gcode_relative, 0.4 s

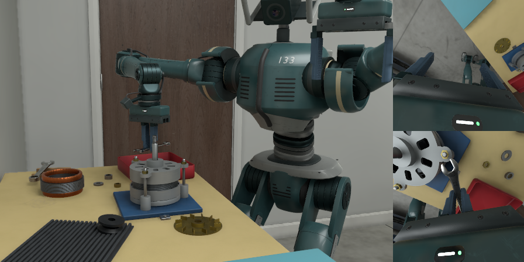R 338 -253 129, 1 0 -100, 19 -98 0, 13. L 455 352 357, 0 0 -100, 0 -100 0, 110. Base. Camera 1206 612 381, -77 -61 -17, -62 78 1

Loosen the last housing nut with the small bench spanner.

T1 G91 G1 X4.7 Y1.7 Z-15.5 A0.0 B-0.1 C-0.5 S0.0
